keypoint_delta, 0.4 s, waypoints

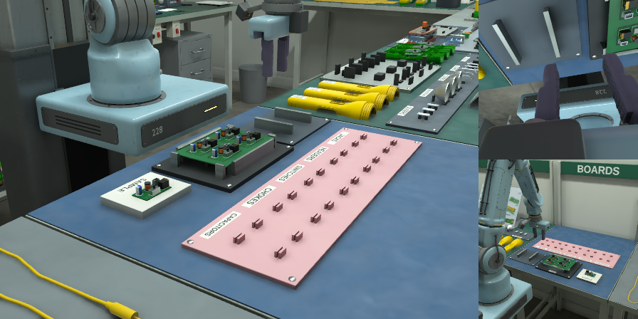R 73 190 896, 0 100 -1, -55 -1 -84, 40. Base. Camera 319, 0 38 92, 100 0 0

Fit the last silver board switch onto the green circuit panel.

R516498518500499500500500500
